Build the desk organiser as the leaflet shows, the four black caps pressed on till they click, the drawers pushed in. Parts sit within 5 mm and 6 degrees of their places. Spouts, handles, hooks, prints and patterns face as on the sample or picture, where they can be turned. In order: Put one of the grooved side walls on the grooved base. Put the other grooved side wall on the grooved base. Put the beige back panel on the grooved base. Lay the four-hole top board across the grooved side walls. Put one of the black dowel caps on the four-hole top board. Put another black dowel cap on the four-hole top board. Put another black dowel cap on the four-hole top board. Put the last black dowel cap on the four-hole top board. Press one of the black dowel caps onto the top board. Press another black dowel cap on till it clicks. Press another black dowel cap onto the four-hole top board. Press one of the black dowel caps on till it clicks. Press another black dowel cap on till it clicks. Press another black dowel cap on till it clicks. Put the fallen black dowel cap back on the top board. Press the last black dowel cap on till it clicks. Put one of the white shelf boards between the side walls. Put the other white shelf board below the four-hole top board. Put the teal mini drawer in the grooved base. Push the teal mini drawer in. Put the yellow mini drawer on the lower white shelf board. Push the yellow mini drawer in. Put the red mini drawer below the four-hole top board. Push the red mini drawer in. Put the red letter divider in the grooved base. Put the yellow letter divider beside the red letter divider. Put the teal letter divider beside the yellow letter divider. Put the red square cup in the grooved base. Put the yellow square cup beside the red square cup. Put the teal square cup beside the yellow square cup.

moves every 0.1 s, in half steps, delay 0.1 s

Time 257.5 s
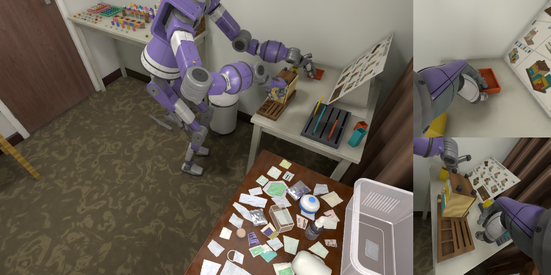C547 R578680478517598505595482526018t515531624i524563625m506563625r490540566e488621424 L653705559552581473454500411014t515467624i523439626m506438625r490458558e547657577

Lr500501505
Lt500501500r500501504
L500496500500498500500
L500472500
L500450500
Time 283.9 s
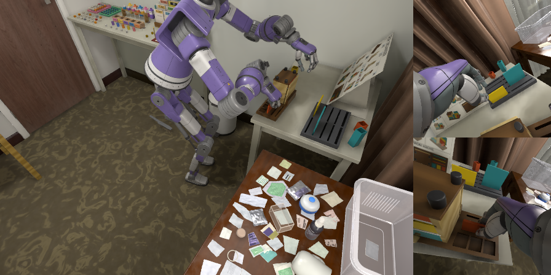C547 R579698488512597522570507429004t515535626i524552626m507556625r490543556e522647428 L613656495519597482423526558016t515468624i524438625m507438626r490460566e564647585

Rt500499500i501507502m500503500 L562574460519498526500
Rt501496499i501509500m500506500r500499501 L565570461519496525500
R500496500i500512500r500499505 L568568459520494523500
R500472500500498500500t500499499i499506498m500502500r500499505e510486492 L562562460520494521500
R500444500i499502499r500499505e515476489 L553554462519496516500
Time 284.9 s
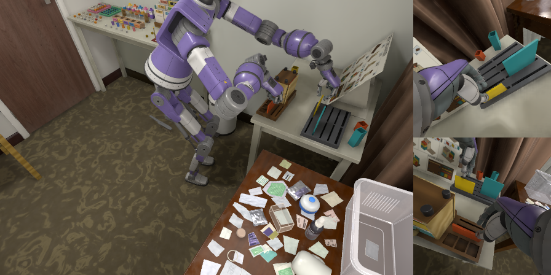C547 R576685480508597523582507443014t515532624i524561625m507561625r490540566e519638417 L635683481488599508418485555016t515468624i524438625m507438626r490460566e572633547

R481486416496462499500e415434429
R482486419496462499500 L500500498
R481486416494462499500
R481484416493464496500
R480484412489464494500
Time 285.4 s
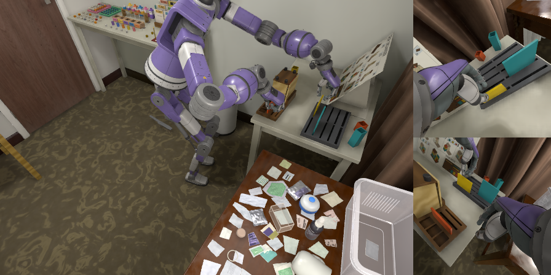C547 R570681458501598520597505474014t515533624i524561625m507561625r490540566e497622400 L635683481488599508417485555016t515468624i524438625m507438626r490460566e572633547

R478482412488464491500
R476482411488466487500
R473482413489466485500
R468486411487466485500
R462498420487468483500
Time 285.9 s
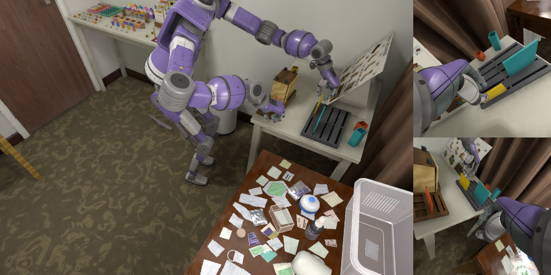C547 R564676434506599510600494506014t515533624i524561625m507561625r490540566e475608396 L635683481488599508417485555016t515468624i524438625m507438626r490460566e572633547

R454520437488470481500
R457526454489476483500
R476518477494486491500
hold
hold
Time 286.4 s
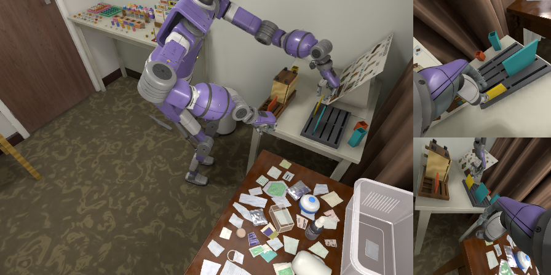C547 R555680421517598505595483527014t515533624i524561625m507561625r490540566e462600397 L635683481488599508417485555016t515468624i524438625m507438626r490460566e572633547

R500500500
hold
hold
L500512500
L500524502
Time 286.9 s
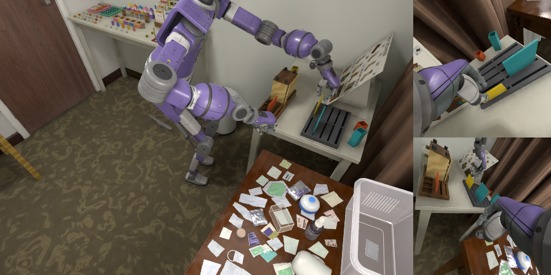C547 R555680421516599505595483527014t515533624i524561625m507561625r490540566e462600397 L635683481488599508417486555016t515468624i524438625m507438626r490460566e572633547

L498536502
L498540500t500498500i500502500m499504499
L500532500t500496500i500505500m499506499
L500518500m500505500
L500508500t500497500i500505500m500504500
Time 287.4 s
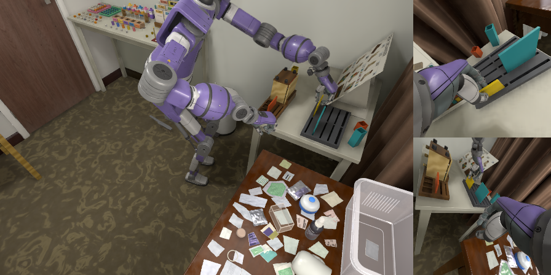C547 R555680421516599505595483527014t515533624i524561625m507561625r490540566e462600397 L635691481488599508417485555009t515466624i524441625m506442625r490460566e570636545

Lt500497500i500505500m500504500
Lt500497500i500505500m500505500
Lt500501500i500504500m500501500
L500494500t501494498i499502499m500502499
L500482500t502486495i498504497m499504497r500500497
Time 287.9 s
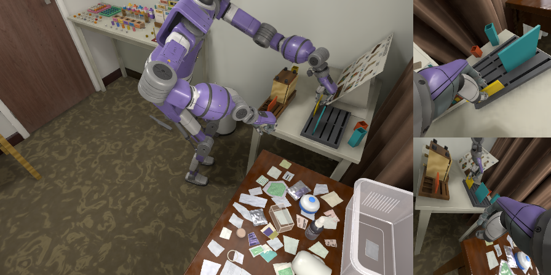C547 R555680421516599505595483527014t515533624i524561625m507561625r490540566e462600397 L635692481488599508417485555005t515466625i524446626m506446626r490460566e570636545

L500454500t502482493i498506496m499506496
L500436500t502484494i499507497r500500497
L500450500i499508497m500508496r500500497
L500482500i498509497
Lt501487495r500500497
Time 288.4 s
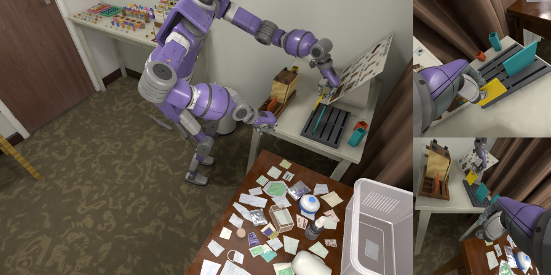C547 R555680422516599505595483527014t515533624i524561625m507561625r490540566e462600397 L635681481488599508417486555001t515462623i524445625m506446625r490460562e572634547

Lr500499497
hold
hold
L460492496502500500500r500499498e499514522
L420486491505500503500
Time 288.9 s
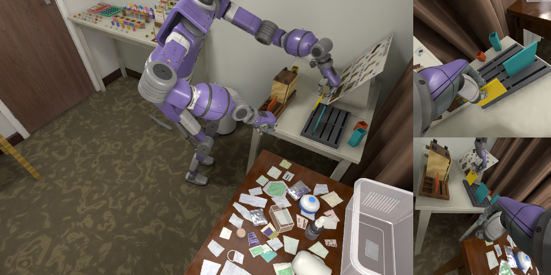C547 R555680421516599505595483527014t515533624i524561625m507561625r490540566e462600397 L634681481488599508417485554001t515462623i523446625m506446625r490459558e572633547

L403482484507502504500
L405478476509502506500r500499499
L405482474511504506500
L403488476511504506500
L401498485512504509500
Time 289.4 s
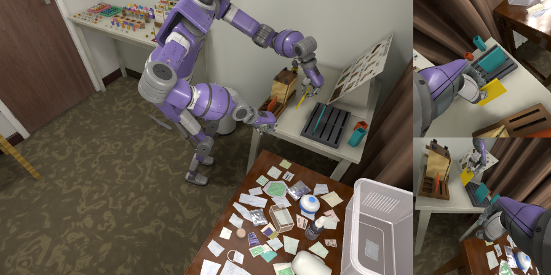C547 R555680421516599505595483527014t515533624i524561625m507561625r490540566e462600397 L610676476485598516419479555001t515462623i523446625m506446625r490457556e570639550

L405508496514504509500e490512490
L416528511516506510500e499504506
L436548523514504509500e497510516
L464552527511502506500e494518521
L487542524
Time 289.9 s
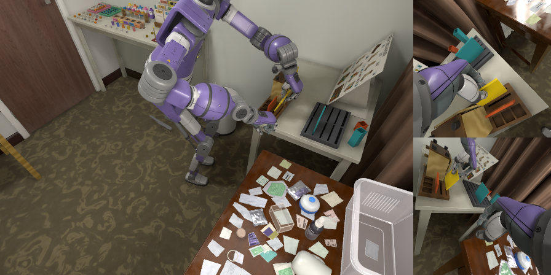C547 R555680421516599505595483527014t515533624i524561625m507561625r490540566e462600397 L588682478479594528423467555001t515462623i523446625m506446625r490457556e568643551

L497526516
L499512506
L500504502
hold
hold
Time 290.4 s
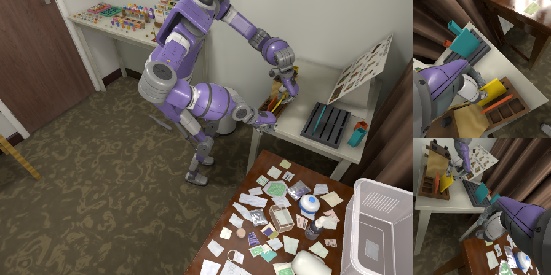C547 R555680421516599505595483527014t515533624i524561625m507561625r490540566e462600397 L587687481479593529423466554001t515462623i523446625m506446625r490457556e566646554

hold
L502508500498502502500
L504516501496502501500
L510514502
L514506501496500497500
L499500504490500488500
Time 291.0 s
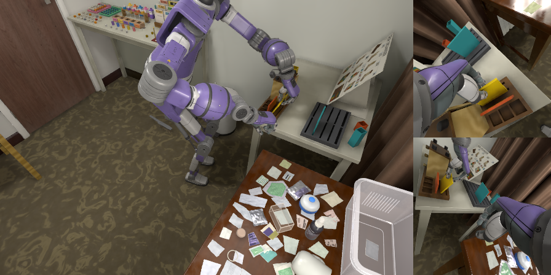C547 R555680421516599505595483527014t515533624i524561625m507561625r490540566e462600397 L589689481479594528424466556001t515462623i523446625m506446625r490457556e566647555

L480498508483502476500
L468498508478504471500
L464498505477504473500
L474504509477504481500
L485510515475502491500
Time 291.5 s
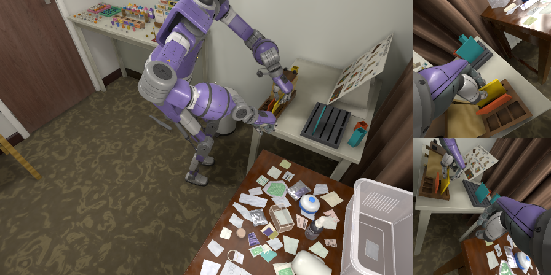C547 R555680422516599505595483527014t515533624i524561625m507561625r490540566e462600397 L584689482500599512421493561001t515462623i523446625m506446625r490457556e563652565

L499514516480500498500
L503516513487500503500
L503510505495500505500
L502506502
Lt501487496i499508497m499508496
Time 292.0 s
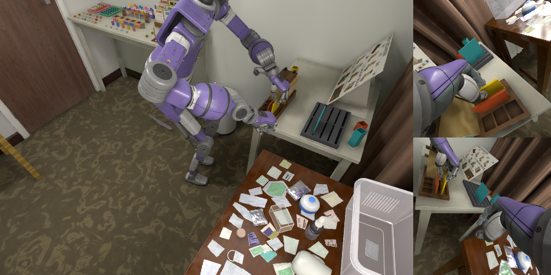C547 R555680421516599505595483527014t515533624i524561625m507561625r490540566e462600397 L584691485500600499421501562001t515462623i523446625m506446625r490457556e559656575

hold
hold
R543502507504506501500t500499500i500501500m500501500 L500504500500500500500t500493498i499504498m500504498
R587506516510514502500 L500502500t500499500i499500500m501500500
R606502530514522503500t500499500 Lt500500499i500499500m500499500
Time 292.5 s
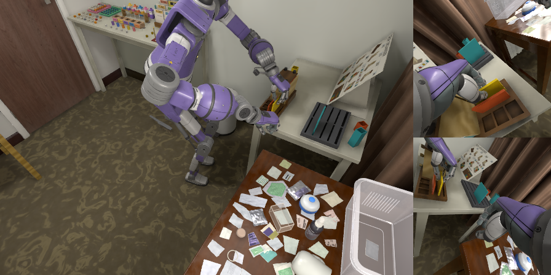C547 R558680422516599505595483525014t515532624i524561625m507561625r490540566e464602397 L583691485500600498421501562002t515462624i524446625m506446625r490457556e559656575

R600496539516528503500i500501500e584542497 Lt500501499i500498500m500498500
R596488547516532503500e587542504 Lt500501500i500498500m500498500
R594484550514534503500 L500500500t500502500i500497500m500497500
R593484552513536505500 Lt500503500i500497500m500497500
R593482552513536505500 Lt500503500i500495500m500495500r500501504
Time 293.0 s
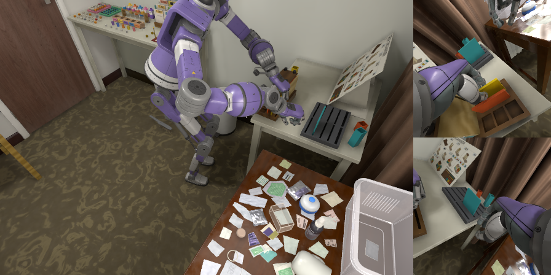C547 R587678434516598515599485495016t515532624i524562625m507562625r490540566e487614397 L584692485500600499421501562008t515465623i524442625m507442625r490457556e559656575

R590480550511534504500 Lt500502501r500503506
R590480548509536506500 L500494500r500503507
R589484543509536508500e600520548 L500462500r500501506e515484499
R588488537509536508500e599512554 L502428502498502498500t500501500e525472497
R587498524509536508500 L509408514498504489500e529466508
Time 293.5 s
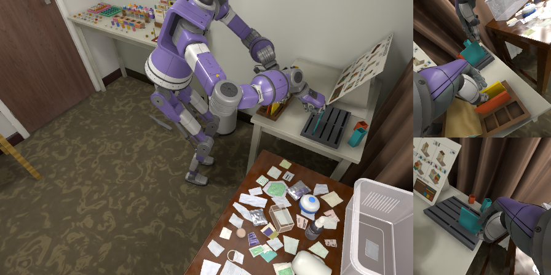C547 R611674447515597520592493462016t515532624i524562625m507562625r490540566e513624406 L584686485501600498421501562015t515468624i524438625m507438625r490460564e560654575

R579510514506532509500 L516408530499506484500r500500501e526464524
R550510506503520507500 L527410545497506483500r500500501e524462542
R518504502 L537422557495508487500e516462561
L544436571494508491500e505462581
R500500498500500498500 L551452580493508494500e493460593
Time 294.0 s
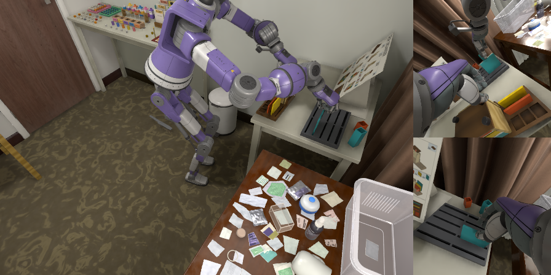C547 R625675449514597521584500445016t515532624i524562625m507562625r490540566e529625418 L591664495513599494426514566016t515469624i524438625m507438625r490460566e566645583

L554480585492508500500e477466599
L550498584491506504500e468470595
L533504556495504503500
R498500500 L512504521498502502500
L502502500
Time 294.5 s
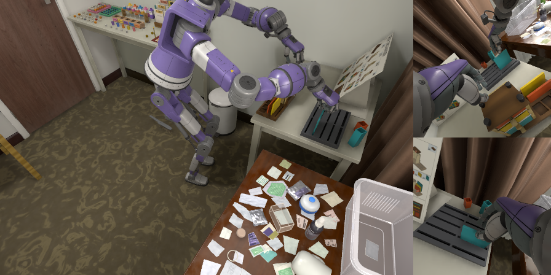C547 R625675450514597521584500445016t515532624i524562625m507562625r490540566e529626418 L602660513513598488430517569016t514469624i524438625m507438625r490460566e561637606

hold
hold
hold
R500512502
R500524502
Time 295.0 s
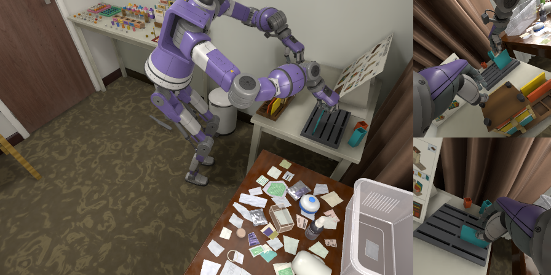C547 R625675449514597521584500445016t515532624i524562625m507562625r490540566e529626418 L602660513512598488430518569016t514469624i524438625m507438625r490460566e561637606

R498538502
R500544500t500503500i500497500m500497500
R500536500t500505500i500495500m500495500
R500518500t500505500i500495500m500495500
R500506500t500505500i500495500m500495500
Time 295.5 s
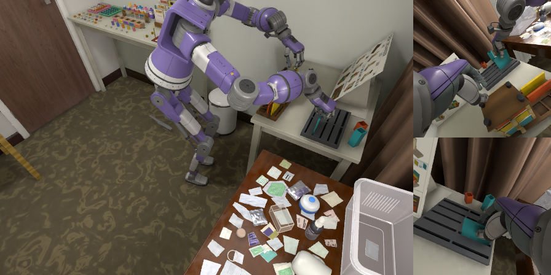C547 R624684449514597521584500445009t515535624i524559626m507559625r490540566e529630419 L602660513512598488430517569016t514469624i524438625m507438625r490460566e561637606

Rt500505500i500495500m500495500
Rt500503500i500494500m500495500
Rt500504499i500498499m499498499
R500494500t501511496i499496498m499496497r500501498
R500482500t502518493i498494497m499494496r500500497
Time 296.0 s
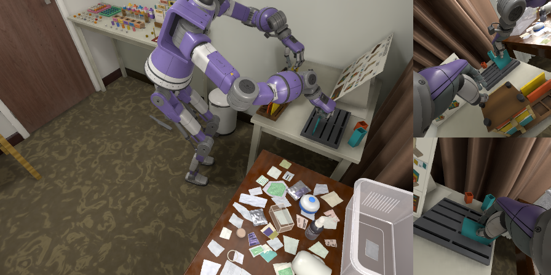C547 R624684450514597522584500445003t515537625i524555626m506555626r490540566e529630420 L602660513512598488430517569016t514469624i524438625m507438625r490460566e561637606

R500454500t502518493i498492497m499492496r500500497
R500436500i498491496m499491496r500500497
R500452500r500500497e504474493
R500482498r500500497
Ri498491497r500501497
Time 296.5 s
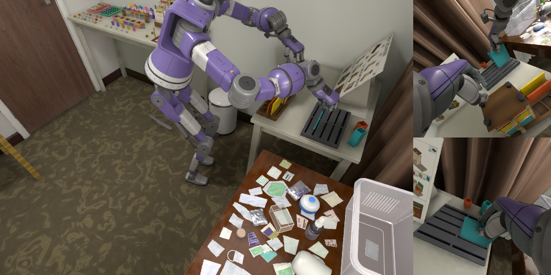C547 R624674450514597521584500445001t515539624i524555625m506555625r490540561e529626418 L602660513512598488430518569016t514469624i524438625m507438625r490460566e561636606

R500502500
Rr500501497
hold
R495498505
R470494524505504503500r500501499
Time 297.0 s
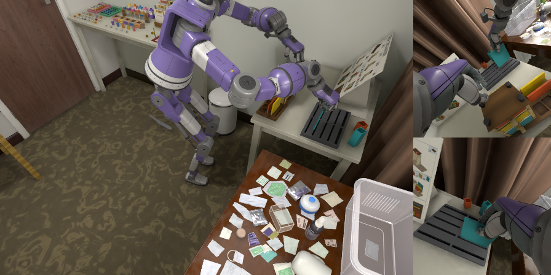C547 R624674449514597521584500445001t515539624i524555626m506555625r490542557e529625418 L602660513512598488430517569016t514469624i524438625m507438625r490460566e561636606

R442488545513506507500
R423488553516506510500
R417490554518506514500e474500478
R418494552519504516500e477498481
R422496551519502516500e479502485
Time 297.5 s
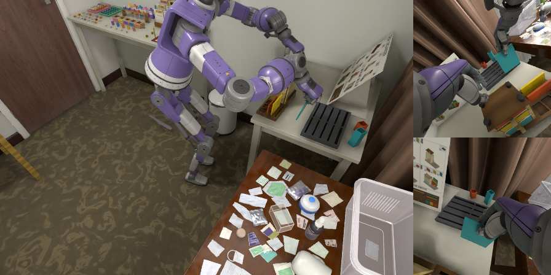C547 R607671462508594532580513442001t515539624i524555626m506555625r490543556e524626414 L602660513512598488430517569016t514469624i524438625m507438625r490460566e561636606

R432514551519498518500e483510494
R447534550517498516500e491518502
R469544542512498511500
R486540530
R499524516
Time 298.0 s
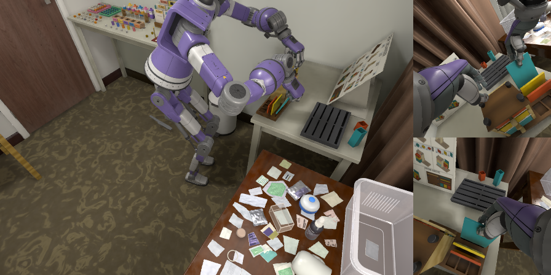C547 R593676474498589545578529445001t515539624i524555626m506555625r490543556e520630413 L602660513512598488430517569016t515469624i524438625m507438625r490460566e561637606

R500514508
hold
hold
R500500500
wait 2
R500508498502500500500
R502514498
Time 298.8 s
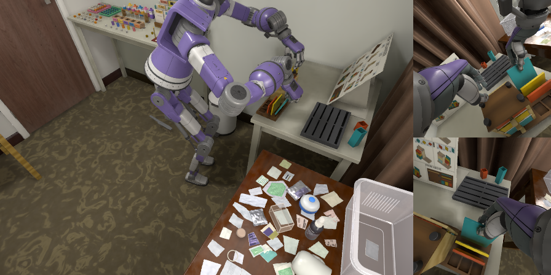C547 R593680476497589545578530446001t515539624i524555626m506555625r490543556e521632414 L602660513512598488430517569016t514469624i524438625m507438625r490460566e561637606

R509514498502500498500
R512508501501500496500
R494500507490502488500t501517494i498490496m500492496r500501500
R473496513480504477500
R461494512478504471500
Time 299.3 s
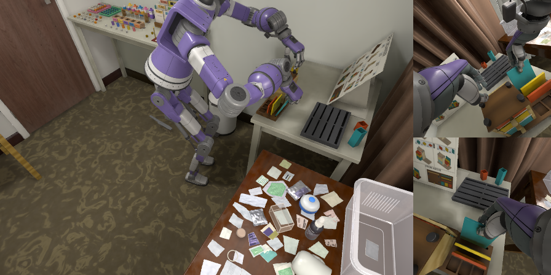C547 R593682477503591542579523444001t515539624i524555626m506555625r490543556e520633415 L602660513512598488430517569016t514469624i524438625m507438625r490460566e561637606

R461498510479504473500
R470502516477502481500
R485508523476502489500
R499512522480500498500
R505516515487500503500e526504522 L500500500
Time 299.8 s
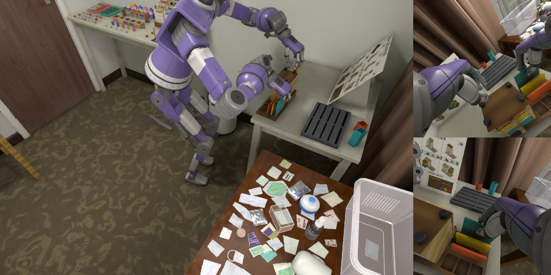C547 R587682480520595524580498440001t515539624i524554625m506555625r490543556e519639417 L602660513512598488430517569016t514469624i524438625m507438625r490460566e561637606

R505510505
hold
R500504500500500502500
hold
hold
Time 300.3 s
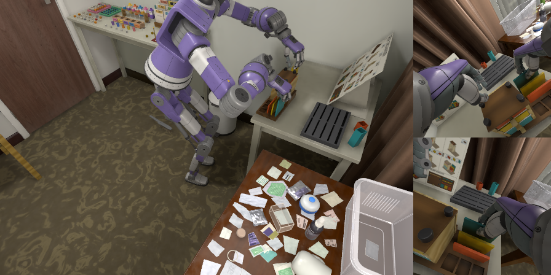C547 R588684482519596518580496440001t515539624i524554625m506555625r490543556e523639421 L602660513512598488430517569016t514469624i524438625m507438625r490460566e561636606

Rt501513495i498492497m500494497 L500462500
R500502500t500504499i499497499m500498499 L500428500
Rt500499500i500501500m500501500 L500440500
Rt500499500i500502500 L500480500
Rt500499500i500502500m500502500
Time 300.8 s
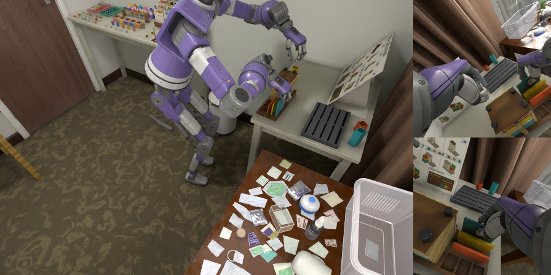C547 R588684481519596518580496440003t515537625i524555626m506555625r490543556e523639421 L602650513512598488430518569016t514469624i524438625m507438625r490460566e564633605

Rt500498500i500502500m500503500
Rt500496500i500505500m500505500r500499502
Ri500504500r500499505
Rm500502500r500499505
Rr500499505 L500500500
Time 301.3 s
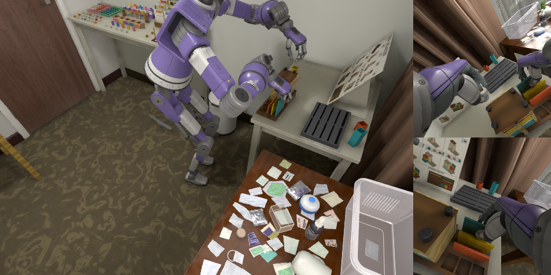C547 R588684482519596519580496440013t515533625i524561626m506561625r490542559e523639421 L602650513512598488430517569016t514469624i524438625m507438625r490460566e564633605

Rr500499504
Rr500498504
Rr500499503
hold
hold
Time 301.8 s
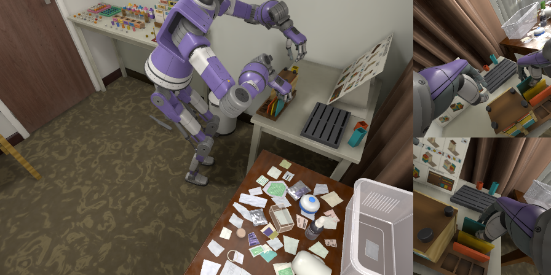C547 R588684482519596519580496440014t515532625i524561626m506561625r490540565e523639421 L602650513512598488430517569016t514469624i524438625m507438625r490460566e564633605

hold
hold
R500494500
R500464500
R501434494
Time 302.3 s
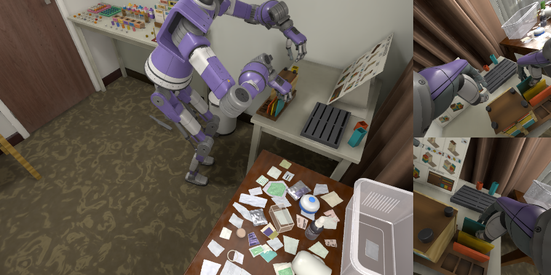C547 R588683481519596519580496440014t515532625i524561626m506561625r490540566e523639421 L602650513512598488430517569016t514469624i524438625m507438625r490460566e564633605

R503430464
R509448430e471454451
R511470408e454454445
R513486400e442460447
R514498397e438468454
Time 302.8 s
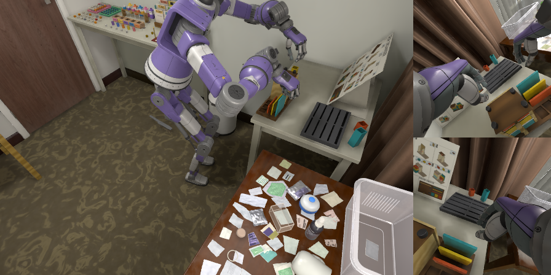C547 R590670466519597518580496440014t515532625i524561626m506561625r490540566e518630412 L602650513512598488430518569016t514469624i524438625m507438625r490460566e564633605

R516506397e441472461
R512524404e447482470
R512536415e457490481
R507530448e475496491
hold
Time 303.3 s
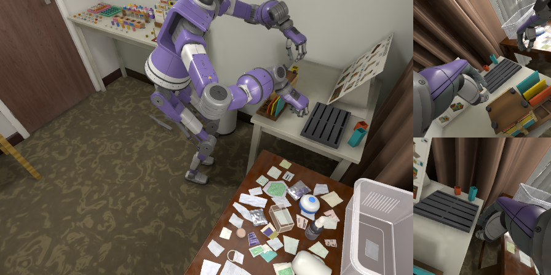C547 R593675442518597519580496440014t515532625i524561626m506561625r490540566e504624403 L602650513512598488430518569016t514469624i524438625m507438625r490460566e564633605

R500502500
hold
B500500501
B500498507
B501494518
B503489532
